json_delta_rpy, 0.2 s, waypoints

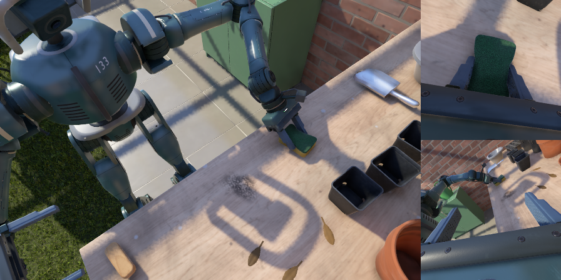R 473 -170 247, 4 99 -16, 94 -9 -32, 110. L 491 428 22, 68 14 -72, 20 -98 0, 53. Camera 722 26 688, -49 24 -84, 57 81 -10

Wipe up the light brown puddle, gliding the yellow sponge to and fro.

{"right": {"position": {"x": 0.2, "y": 0.4, "z": -0.1}}, "left": {"position": {"x": -33.3, "y": -6.1, "z": -2.9}, "rotation": {"roll": -0.1, "pitch": 0.5, "yaw": 0.1}, "grip": 0.47}}
